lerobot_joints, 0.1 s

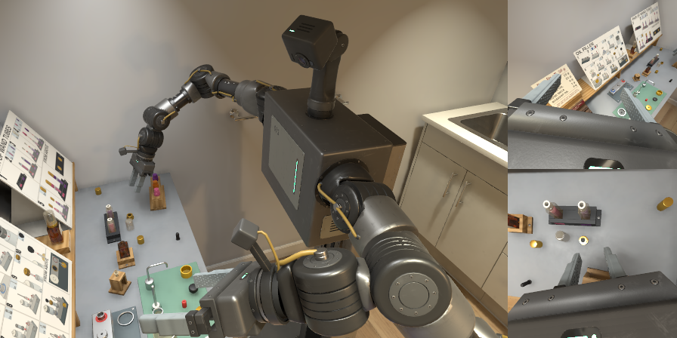R joints 81 71 -108 93 -37 -4 -91, 534 -503 120, 41 16 -90, 35 -94 0, 42. L joints 13 84 38 128 -68 15 -94, 453 410 558, 77 -49 -42, -63 -69 -36, 110. Torso joints 850. Base. Camera 464 736 978, -27 -79 -55, -95 30 3
{"right_j1.pos": 80.8, "right_j2.pos": 71.2, "right_j3.pos": -108.1, "right_j4.pos": 93.4, "right_j5.pos": -37.0, "right_j6.pos": -4.4, "right_j7.pos": -90.8, "right_grip.pos": 38, "left_j1.pos": 13.3, "left_j2.pos": 84.4, "left_j3.pos": 37.5, "left_j4.pos": 127.9, "left_j5.pos": -67.7, "left_j6.pos": 14.7, "left_j7.pos": -93.9, "left_grip.pos": 100, "t1.pos": 850.5, "forward.pos": 0.0, "left.pos": 0.0, "turn_left.pos": 0.0}

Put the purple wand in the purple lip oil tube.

{"right_j1.pos": 87.3, "right_j2.pos": 69.7, "right_j3.pos": -113.5, "right_j4.pos": 85.7, "right_j5.pos": -48.8, "right_j6.pos": 5.1, "right_j7.pos": -102.6, "right_grip.pos": 38, "left_j1.pos": 13.2, "left_j2.pos": 84.4, "left_j3.pos": 37.5, "left_j4.pos": 127.8, "left_j5.pos": -67.7, "left_j6.pos": 14.7, "left_j7.pos": -94.0, "left_grip.pos": 100, "t1.pos": 850.6, "forward.pos": 0.1, "left.pos": 0.0, "turn_left.pos": 0.0}
